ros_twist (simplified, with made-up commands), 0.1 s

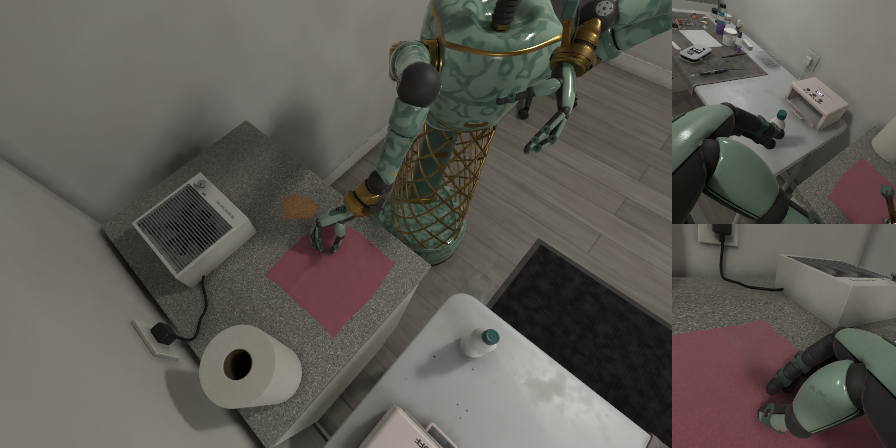R 425 -386 16, 57 -16 -81, -13 -99 11, 16, tips 13 28 105, 17 49 106, 4 63 107. L 316 -32 281, 21 -85 -49, -91 -35 22, 81, tips 13 10 103, 18 -89 104, 3 -89 105. Camera 733 -320 727, -46 -6 -88, 1 100 -7

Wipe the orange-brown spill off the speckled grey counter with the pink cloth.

right_twist: {linear: {x: 0.002, y: 0.002, z: 0.000}, angular: {x: 0.00, y: 0.00, z: 0.00}}
right_gripper: {position: 0.008}
right_thumb: {thumb_x: -0.001, thumb_y: 0.005, thumb_z: -0.010}
right_index: {index_x: 0.000, index_y: -0.022, index_z: -0.010}
right_middle: {middle_x: 0.000, middle_y: 0.095, middle_z: -0.006}
left_twist: {linear: {x: 0.000, y: 0.000, z: 0.000}, angular: {x: 0.00, y: 0.00, z: 0.00}}
left_gripper: {position: 0.081}
left_thumb: {thumb_x: 0.000, thumb_y: 0.000, thumb_z: 0.000}
left_index: {index_x: 0.000, index_y: 0.000, index_z: 0.000}
left_middle: {middle_x: 0.000, middle_y: 0.000, middle_z: 0.000}
